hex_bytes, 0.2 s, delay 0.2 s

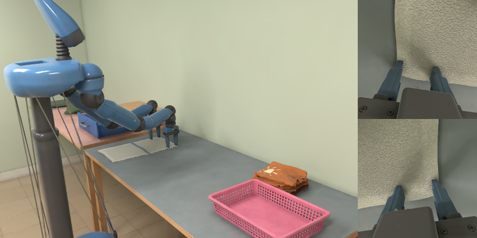R -89 743 2183, 0 100 0, 84 0 54, 50. L -213 743 2378, 1 100 0, -84 1 -54, 50. Base. Camera 759, -2 25 97, 100 6 0

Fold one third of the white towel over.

8017E78007F88048018D67FF81980A80A7FD8008BB800800800
